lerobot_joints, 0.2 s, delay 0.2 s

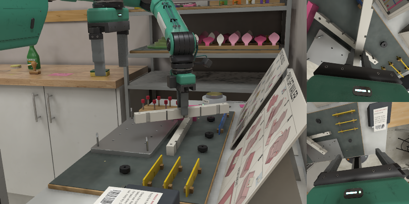R joints 90 39 -93 118 -91 88 -100, 485 -124 1124, 0 0 -100, 0 -100 0, 110. L joints 81 41 -109 99 78 -66 95, 561 210 931, 0 0 -100, 54 -84 0, 22. Torso joints 789. Base. Camera 800 -799 1231, -31 92 -25, 95 31 -4
{"right_j1.pos": 90.4, "right_j2.pos": 38.6, "right_j3.pos": -92.8, "right_j4.pos": 118.4, "right_j5.pos": -91.0, "right_j6.pos": 87.6, "right_j7.pos": -100.2, "right_grip.pos": 100, "left_j1.pos": 81.0, "left_j2.pos": 41.1, "left_j3.pos": -109.3, "left_j4.pos": 99.3, "left_j5.pos": 78.2, "left_j6.pos": -66.1, "left_j7.pos": 94.5, "left_grip.pos": 20, "t1.pos": 788.7, "forward.pos": 0.0, "left.pos": 0.0, "turn_left.pos": 0.0}

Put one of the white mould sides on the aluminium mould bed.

{"right_j1.pos": 90.3, "right_j2.pos": 38.6, "right_j3.pos": -92.9, "right_j4.pos": 118.4, "right_j5.pos": -91.2, "right_j6.pos": 87.5, "right_j7.pos": -100.2, "right_grip.pos": 100, "left_j1.pos": 82.2, "left_j2.pos": 41.4, "left_j3.pos": -111.3, "left_j4.pos": 102.0, "left_j5.pos": 77.8, "left_j6.pos": -65.8, "left_j7.pos": 71.1, "left_grip.pos": 0, "t1.pos": 790.7, "forward.pos": 0.0, "left.pos": 0.2, "turn_left.pos": 0.0}
